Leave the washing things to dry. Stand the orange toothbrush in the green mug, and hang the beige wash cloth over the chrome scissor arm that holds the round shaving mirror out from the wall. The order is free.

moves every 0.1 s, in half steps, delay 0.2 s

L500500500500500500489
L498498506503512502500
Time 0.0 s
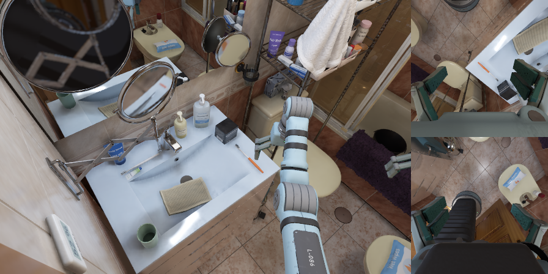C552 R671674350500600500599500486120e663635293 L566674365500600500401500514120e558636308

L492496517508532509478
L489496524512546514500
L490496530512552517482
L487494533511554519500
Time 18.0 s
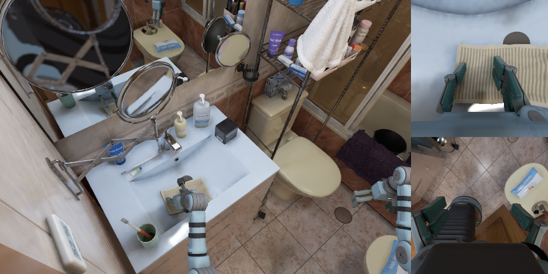C552 R671734350500600500599500486120e663695293 L478751363461580544587516547055e507720280

hold
hold
L498502499
L498504499501502498500
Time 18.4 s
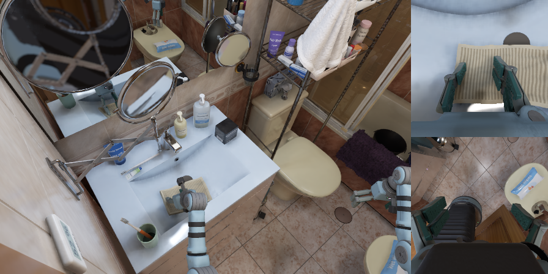C552 R671734350500600500599500486120e663695293 L478751363461581544587516547055e507720280

L497508500
hold
L498508499500500497490
L497508500499500494500
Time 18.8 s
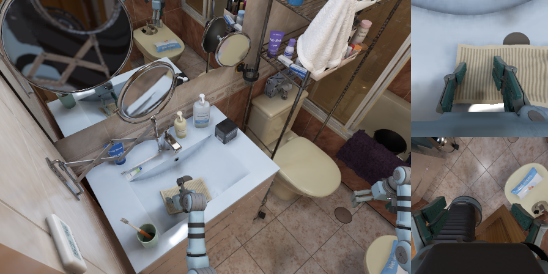C552 R671734350500600500599500486120e663695293 L478751363462580545587516546055e506720279

L497510500500500493490
L496508499503500492490
L497508498505500491490
L496506499505500486490
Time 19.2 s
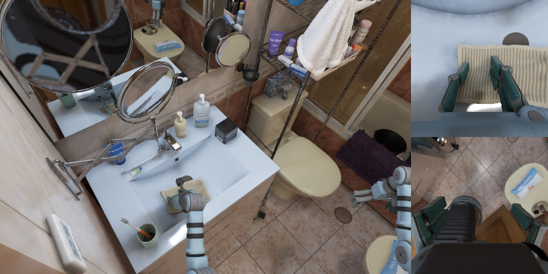C552 R671734350500600500599500486120e663695293 L478751363464581546588513546042e505719279

L494508498505500486490
L494508498507500485490
L494508498507500485490
L496508499505500484491
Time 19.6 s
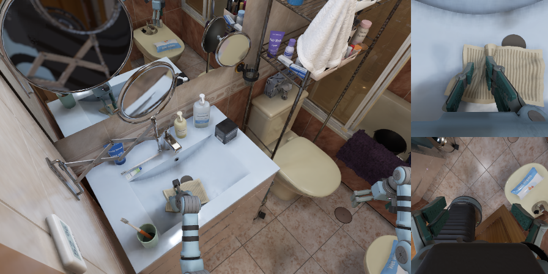C552 R671734350500600500599500486120e663695293 L477751363470581550588504547023e502718277

L493508500505500486492
L494508501503500492495
L496510499
hold
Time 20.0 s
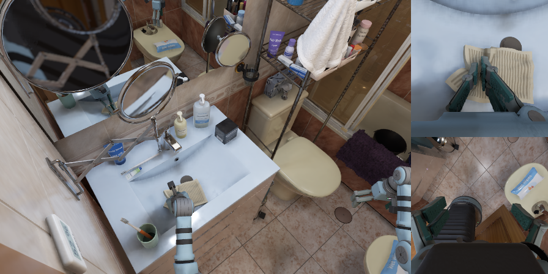C552 R671734350500600500599500486120e663695293 L477751363479581554588492546005e498716274

hold
L497494500498500499500
L497476500498500499490
L497462500
L500454500
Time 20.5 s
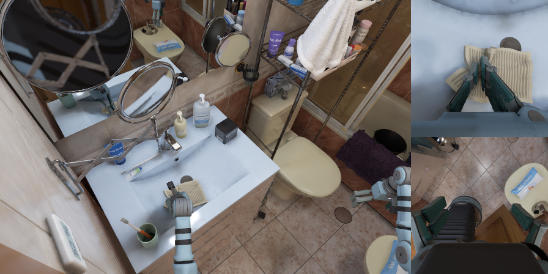C552 R671734350500600500599500486120e663695293 L477751363479582554588492547005e498716273

L501452498
L501456498
L500460500
L499464502
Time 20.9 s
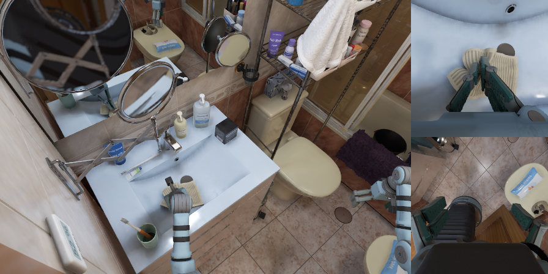C552 R671734350500600500599500486120e663695293 L476742363479582554588491547004e496712275

L499478502
hold
hold
hold
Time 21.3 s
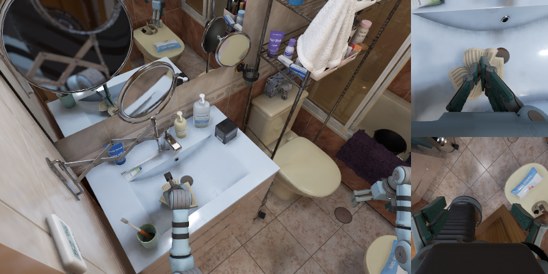C552 R671734350500600500599500486120e663695293 L476735363480582554588491547004e495710276

hold
hold
L487460500509490502500
L472418501518480503500
L466398499522474504500
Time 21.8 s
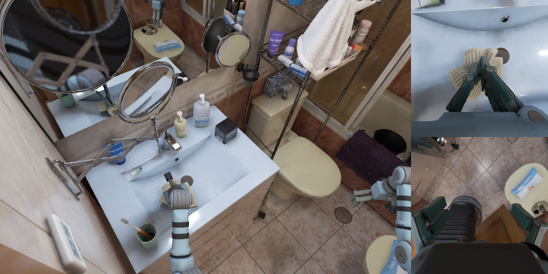C552 R671734350500600500599500486120e663695293 L476735363479582554588491547004e495710276

L466392494524470506500
L472390491525470510500
L473384486526468512500
L477382480527466514500
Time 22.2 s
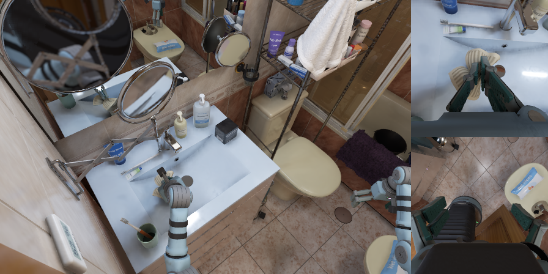C552 R671734350500600500599500486120e663695293 L470715362467573560579486560004e492704276

L482384474529464515500
L487388467530462513500
L491390460530462510500
L491392453531462509500
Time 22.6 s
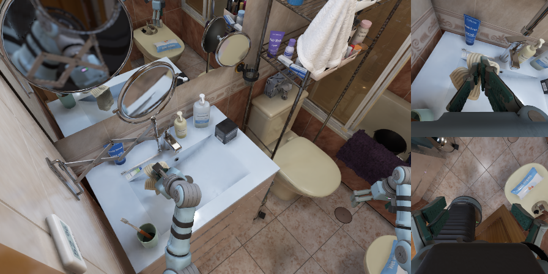C552 R671734350500600500599500486120e663695293 L465690358447556563565479573004e491699279

L489392446532462504500
L488394440533464503500
L486398439533466500500
L482400441535468497500
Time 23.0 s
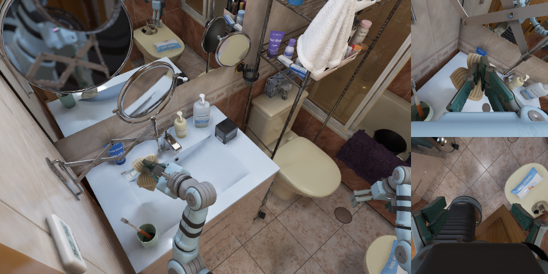C552 R671734350500600500599500486120e663695293 L463666348428539558546464581003e495695285

L477400444538472494500
L471398450538476494500
L463396456539480495500
L459396468541484496500
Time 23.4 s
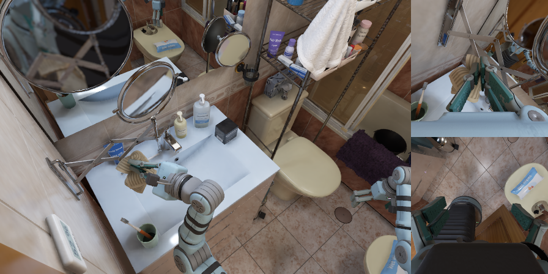C552 R671734350500600500599500486120e663695293 L460644336418528550527442577003e499686292

L452394478544486499500
L451394492548490499500
L452398503552492502500
L453406519554492502500
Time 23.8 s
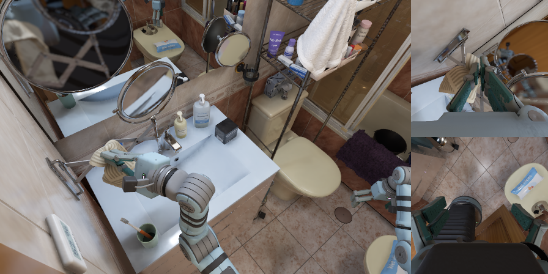C552 R671734350500600500599500486120e663695293 L450622329414519547514421559003e503670296

L454420530556494500500
L455446541551496499500
L457474550545496497500
L458504551534496496500
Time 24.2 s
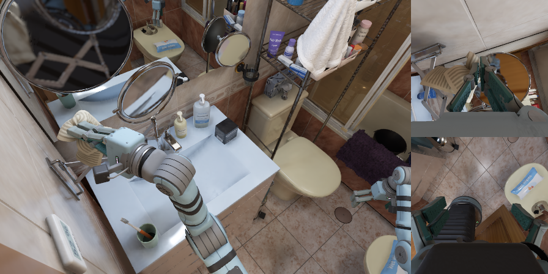C552 R671734350500600500599500486120e663695293 L439602332411505546509404527002e508656296

L465522546525498494500
L478518528515500497500
hold
hold
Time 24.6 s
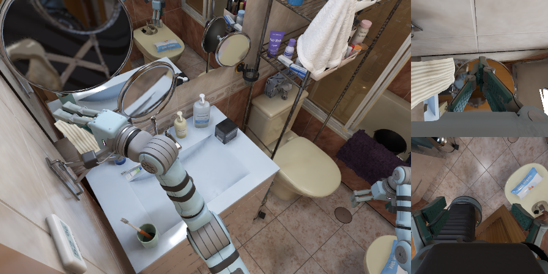C552 R671734350500600500599500486120e663695293 L430601343410497543503400501000e508651294

hold
hold
L500500500
hold
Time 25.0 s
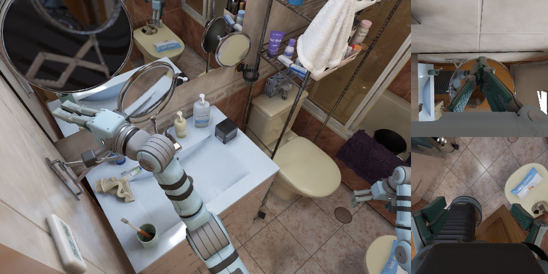C552 R671734350500600500599500486120e663695293 L429602344410496543503400498000e508651294

hold
hold
hold
L507530485485496493510
L513564470469492488515
